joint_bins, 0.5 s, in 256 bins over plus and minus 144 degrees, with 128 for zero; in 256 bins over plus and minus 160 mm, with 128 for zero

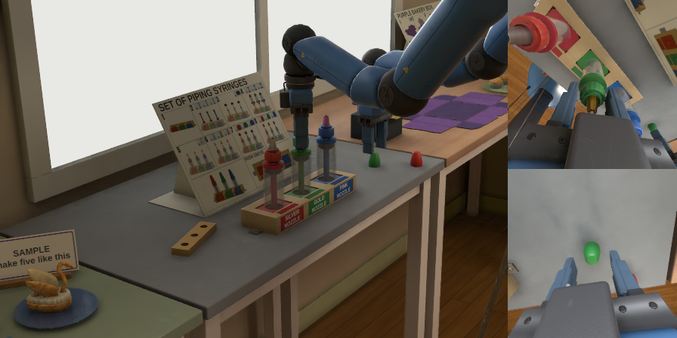R joints 8 31 57 0 -88 -6, 608 -289 915, -1 0 -100, -4 -100 0, 53. L joints -16 32 74 0 -107 55, 599 63 1027, 0 0 -100, 62 -79 0, 44. Torso joints 817. Base. Camera -394 1478 1554, 59 -74 -33, -79 -62 -3

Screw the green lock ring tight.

128 128 128 128 128 128 143 128 128 128 128 128 182 121 128 128 128 128
